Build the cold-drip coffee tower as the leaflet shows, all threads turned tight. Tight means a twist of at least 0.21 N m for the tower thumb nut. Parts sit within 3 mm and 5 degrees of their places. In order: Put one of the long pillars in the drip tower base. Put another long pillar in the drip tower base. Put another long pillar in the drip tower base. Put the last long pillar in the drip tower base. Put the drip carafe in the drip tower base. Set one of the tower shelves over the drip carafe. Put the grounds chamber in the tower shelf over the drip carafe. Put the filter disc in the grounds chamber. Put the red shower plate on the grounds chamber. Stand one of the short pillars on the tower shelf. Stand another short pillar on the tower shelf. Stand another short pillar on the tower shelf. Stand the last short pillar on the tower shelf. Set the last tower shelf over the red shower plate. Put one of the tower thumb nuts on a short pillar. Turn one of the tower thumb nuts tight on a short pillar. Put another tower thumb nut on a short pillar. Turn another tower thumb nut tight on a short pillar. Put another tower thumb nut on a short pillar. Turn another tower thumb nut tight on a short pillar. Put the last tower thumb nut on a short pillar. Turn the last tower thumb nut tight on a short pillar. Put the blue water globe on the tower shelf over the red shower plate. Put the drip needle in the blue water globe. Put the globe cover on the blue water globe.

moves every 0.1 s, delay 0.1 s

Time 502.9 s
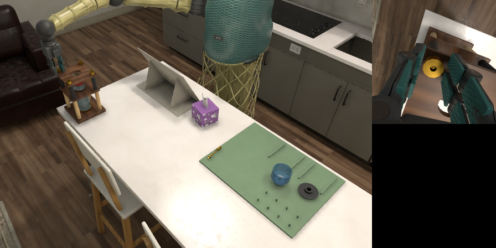C543 R330743621500600501564499577035e399682719

R501499499500449500500
R501499500500453500500
R501499500500470500500
R501499500500489500500
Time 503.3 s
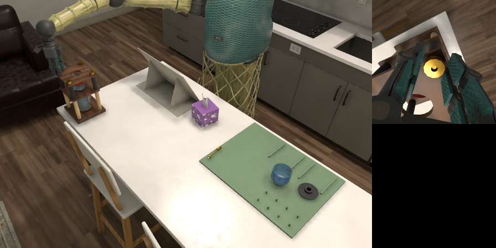C543 R330743621500600501493499600035e399683719

hold
R501500500500500500465
hold
R501499500
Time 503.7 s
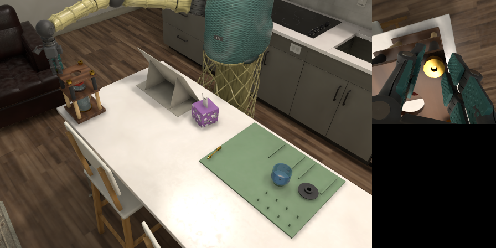C543 R330743621500600501483499599034e399684719

hold
hold
hold
R501499500500521501500
R501499500500542501500
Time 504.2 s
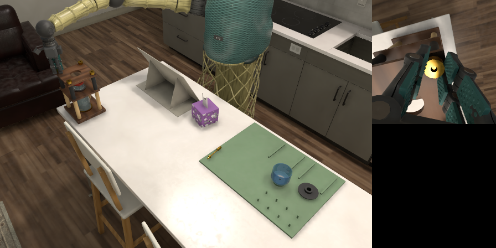C543 R330744621500600501483499599023e399684719

R501499500500549500500
R501499500500550500500
R501499500500550500500
R502499500500551500500
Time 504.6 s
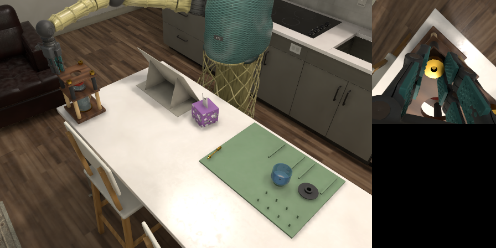C543 R330744621500600501550499586023e399682719

R502499500500552500500
R502499500500552500500
R502499500500552500500
R502499500500552500500
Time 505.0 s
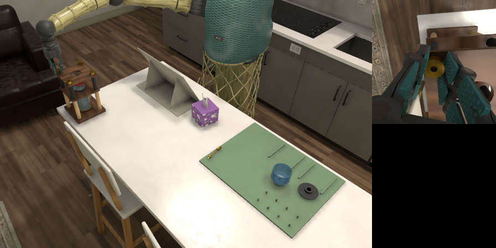C543 R330744621500600501597500525023e400681719

R502498500501552500500
R502498500501552500500
R502498500500552500500
R502498500500552500500
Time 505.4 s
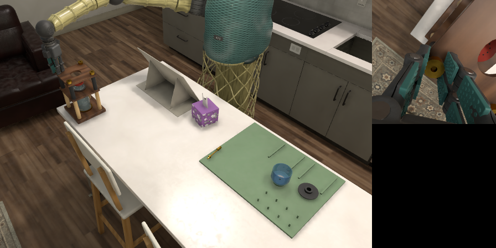C543 R330744621501600501586500448023e400679718

R502498500500551500500
R502498500500551500500
R502498500500552500500
R502498500500552500500
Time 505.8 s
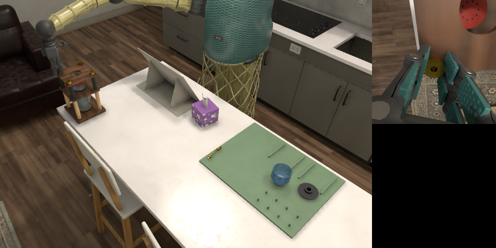C543 R330744621501600500524500403023e401677718

R502498500500552500500
R502498500500552500500
R502498500500552500500
R502498500500552500500e504490498
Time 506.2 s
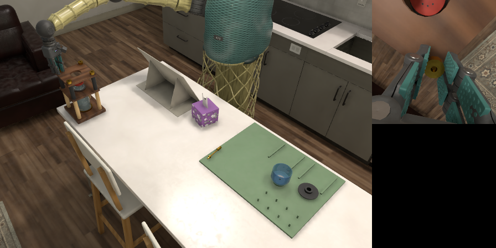C543 R330744621500600500447500415023e401675717

R502498500500552500500
R502498500500552500500
R502498500500552500500
R502498500500550500500
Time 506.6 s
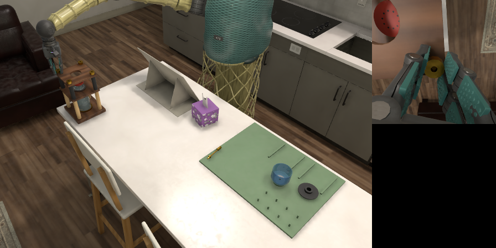C543 R330744621500600500402500479023e403671716

R502498500500534500500
R502498500500513500500
hold
hold
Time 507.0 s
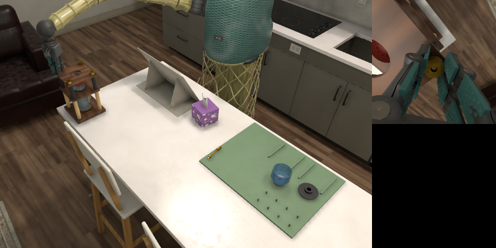C543 R330744621500600500404500529023e404670716

R502498500500499500512
hold
R502498500500498500500
R501499500500495500500
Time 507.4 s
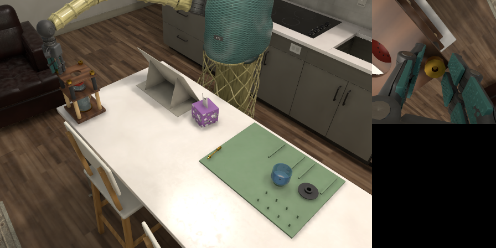C543 R330744621500600500404500528035e404669716

R500499500500478500500
R500499500500459500500
R501500500500451500500
R501500500500450500500
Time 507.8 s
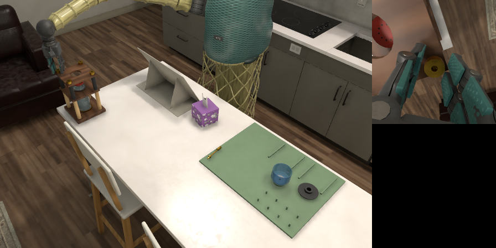C543 R330744621500600500401500485035e403671716

R501499500500450500500
R501499500500450500500
R501499500500450501500
R501499500500450501500
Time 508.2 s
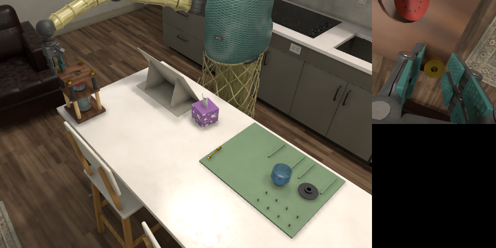C543 R330744621500600500439500421035e402674717

R501499500500450500500
R501499500500451500500
R501500499500451500500
R501500499500450500500
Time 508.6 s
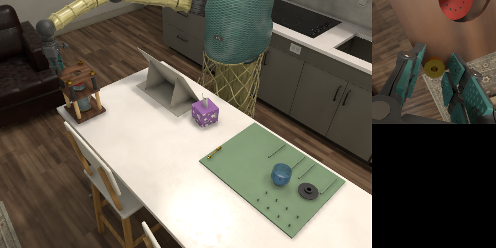C543 R330744621500600500511500401035e401676718

R501499500500450500500
R501498500500450501500
R501499500500450500500
R501500500500450500500
